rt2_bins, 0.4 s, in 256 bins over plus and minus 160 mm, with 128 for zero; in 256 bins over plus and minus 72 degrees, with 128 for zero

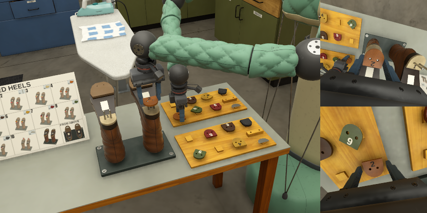R 647 -258 32, 0 0 -100, 47 88 0, 69. L 870 -150 271, 0 0 -100, 94 -35 -1, 54. Base. Camera 1377 656 886, -46 -68 -57, -80 60 -7

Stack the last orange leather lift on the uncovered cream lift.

0 128 128 129 128 128 128 154 128 128 127 128 128 128 154 128 128 128
